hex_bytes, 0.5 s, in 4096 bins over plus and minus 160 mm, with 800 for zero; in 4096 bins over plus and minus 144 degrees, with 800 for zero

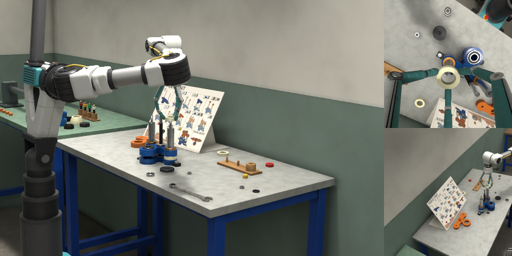R -78 446 2339, 1 100 1, -60 0 80, 45, tips 0 -29 198, 26 15 199, -25 15 199. Base. Camera 644, 0 21 98, 100 -1 0

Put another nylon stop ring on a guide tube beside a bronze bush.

80A804874801803800D34800800800800800800800800800800800800
